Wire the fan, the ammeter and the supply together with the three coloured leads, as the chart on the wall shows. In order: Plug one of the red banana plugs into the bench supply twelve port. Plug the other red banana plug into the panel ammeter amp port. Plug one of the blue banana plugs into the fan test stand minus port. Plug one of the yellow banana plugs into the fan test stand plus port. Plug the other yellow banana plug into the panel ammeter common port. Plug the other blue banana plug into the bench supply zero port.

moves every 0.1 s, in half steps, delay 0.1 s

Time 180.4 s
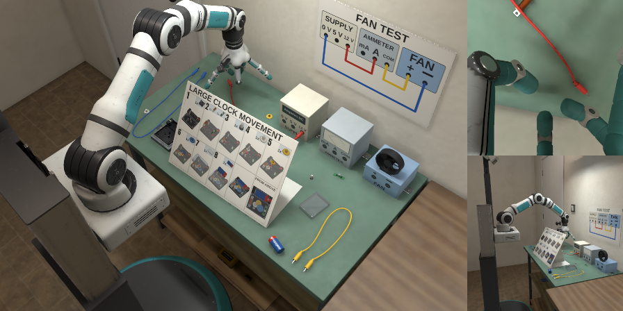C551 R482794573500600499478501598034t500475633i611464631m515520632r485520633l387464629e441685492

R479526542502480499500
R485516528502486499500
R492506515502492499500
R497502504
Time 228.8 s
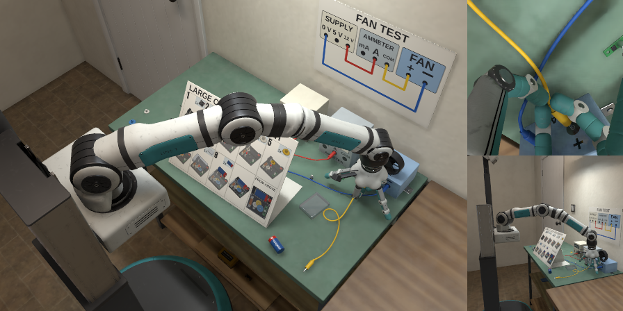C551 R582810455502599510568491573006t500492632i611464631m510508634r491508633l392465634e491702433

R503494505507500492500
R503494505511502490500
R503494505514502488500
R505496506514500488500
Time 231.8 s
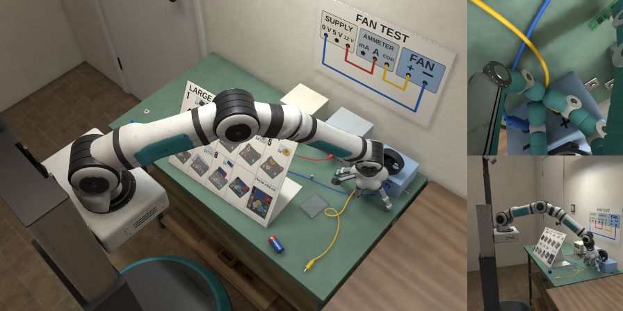C551 R586809460519594529565465568005t500487634i593470643m507497632r490499630l405469643e489694430

R494502492l500500499
R489502488m485492488l501500500
R488502486i499500500m486490488r512495491
Rt500511489i506498497m491496493r507500496l496499498
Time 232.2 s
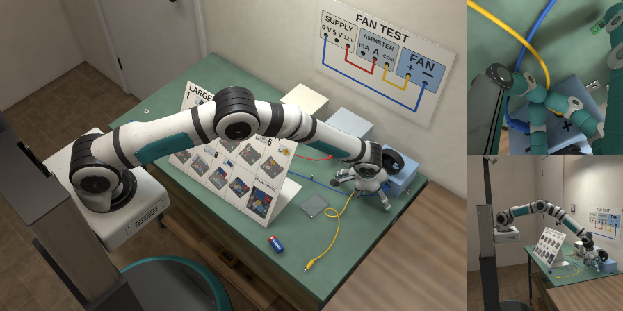C551 R585809459520594529565465568001t500490634i590471645m507500632r493499628l405469643e489692429

Rt500498495i516495490m499508499r499510501l488496492
R495500494t500489499i518494489m505516501r494516504l483495487
Rt500486501i516495488m507515501r494516505l486495489
Rt500490503i511496491m506514501r494514505
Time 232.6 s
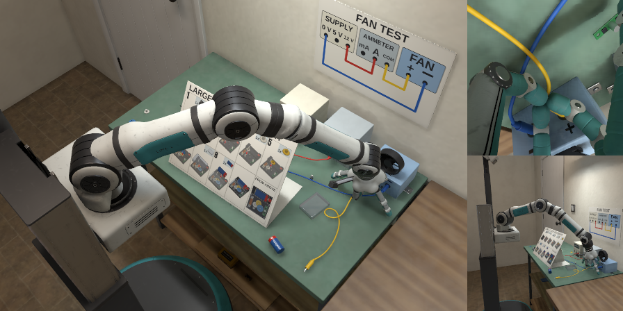C551 R584810457520594529565465568019t500481632i607465634m511512632r489512631l390465632e489692429

Rt500497501m504510500r497508502
Rm502508500r499503500
Rm500503500
Rm499498500r501499500
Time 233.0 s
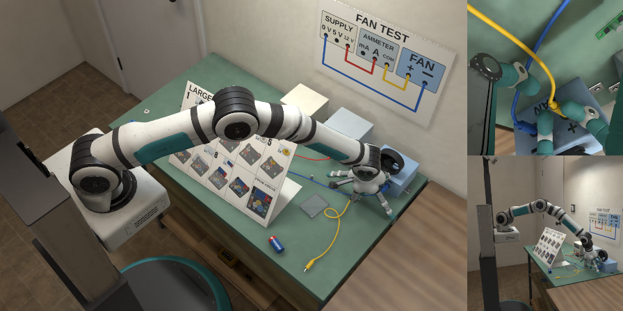C551 R584810457520594529565465568032t500478633i613463629m515522632r486519633l387463629e489692429

Rm498496500
R496498500496500502500
R494496497496500505500m499497500
R492494493492502506500
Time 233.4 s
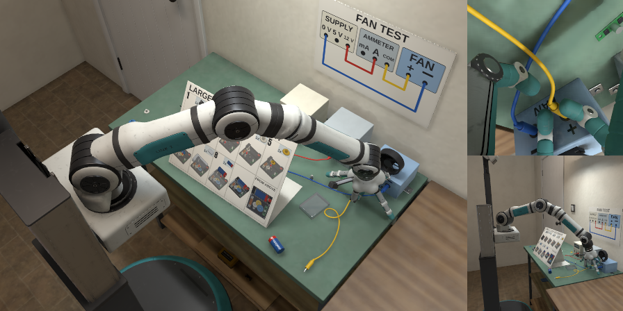C551 R584810457518594527565467568029t500478633i613463629m513518632r487518633l387463629e489692429

R490490489491504509500m500499500
R486478491486504512500
R486464489481504516500
R487444489479502516500
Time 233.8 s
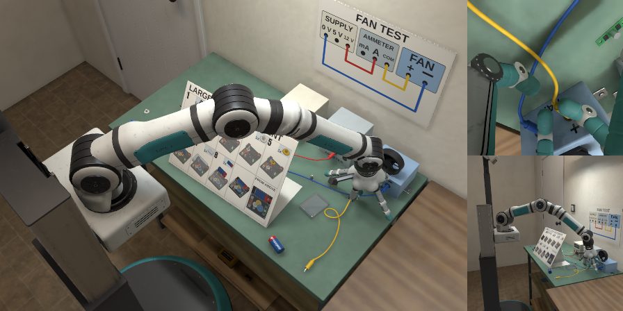C551 R581806455511598518570480569028t500478633i613463629m513518633r487518633l387463629e488691431

R488428490480502513500
R492412493483502511500
R493408495485504510500
R495424496489508506500
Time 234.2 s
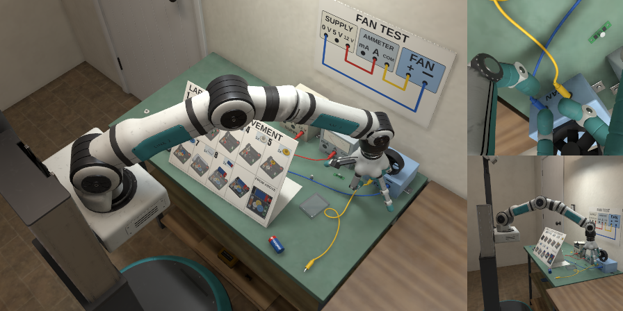C551 R580789452503600505572495569028t500478633i613463629m513518633r487518633l387463629e486685433

R493450495493512504500t500498500m501502500r499501500
R489476488496524502500t500497500m501503500r498502500
R484490479498538501500
R478498466499554503500r499502500
